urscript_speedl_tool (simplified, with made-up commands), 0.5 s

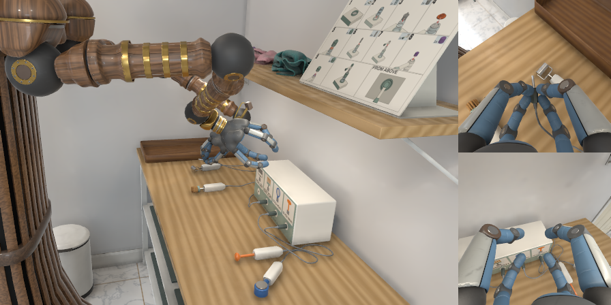R 159 442 1253, 89 45 -3, -35 63 -69, 65, tips 0 -42 179, 43 0 179, 0 42 179, -42 0 179. L -70 659 1742, -53 81 24, -25 -42 87, 18, tips 0 18 176, 15 0 175, 3 -19 177, -20 3 177. Base. Camera 1559, 2 34 94, 100 -5 0

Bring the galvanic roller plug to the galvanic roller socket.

right: speedl(in_tool([0.000, 0.000, 0.000, 0.00, 0.00, 0.00]), a=5)
right: rq_move(170)
right: set_thumb([0.000, 0.000, 0.000])
right: set_index([0.000, 0.000, 0.000])
right: set_middle([0.000, 0.000, 0.000])
right: set_ring([0.000, 0.000, 0.000])
left: speedl(in_tool([-0.002, -0.036, -0.059, -0.25, -0.49, 0.79]), a=5)
left: rq_move(251)
left: set_thumb([0.000, 0.000, 0.000])
left: set_index([0.000, 0.000, 0.000])
left: set_middle([0.000, 0.000, 0.000])
left: set_ring([0.000, 0.000, 0.000])
set_base([0.000, 0.000, 0.000])
